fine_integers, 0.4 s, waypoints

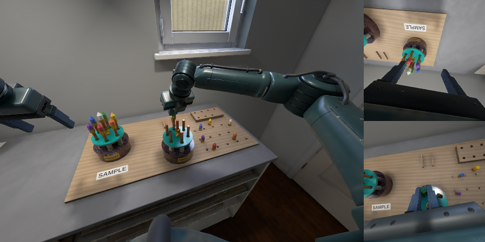R 567 -37 213, 49 15 -86, 29 -96 0, 15. L 428 306 285, 45 2 -90, -3 100 0, 90. Base. Head -8 36. Camera 116 -12 495, 80 -11 -59, -14 -99 0
56693,-3743,21288,-29225,-4290,-8132,1536,42805,30633,28489,-376,26791,155,9016,0,0,0,-1381,6339

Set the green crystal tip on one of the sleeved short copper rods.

56996,-3661,19357,-29212,-4303,-8262,951,42781,30622,28508,-374,26787,154,9016,7,15,-3,-1398,6341
